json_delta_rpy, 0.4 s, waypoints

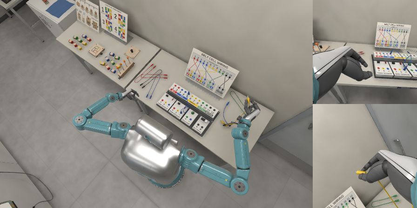R 513 -453 1319, 87 45 -21, 47 -88 8, 0, tips 14 36 125, 16 57 126, 7 45 63. L 377 323 1060, 6 -70 -71, -100 -9 0, 9, tips 15 -29 125, 15 -64 126, 6 -44 75. Base. Camera -71 -246 2387, 31 27 -91, 41 -90 -13

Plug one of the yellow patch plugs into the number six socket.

{"right": {"position": {"x": -9.9, "y": -4.8, "z": 82.5}, "rotation": {"roll": 3.9, "pitch": -2.7, "yaw": -0.6}, "thumb": {"thumb_x": 2.2, "thumb_y": 16.8, "thumb_z": -6.0}, "index": {"index_x": 3.0, "index_y": -15.9, "index_z": -5.9}, "middle": {"middle_x": -0.1, "middle_y": 0.0, "middle_z": -0.2}}, "left": {"position": {"x": 0.1, "y": 0.0, "z": 0.0}, "thumb": {"thumb_x": -0.1, "thumb_y": -0.3, "thumb_z": 0.0}, "index": {"index_x": -0.3, "index_y": -0.4, "index_z": 0.0}, "middle": {"middle_x": -0.1, "middle_y": 0.1, "middle_z": 0.2}}}
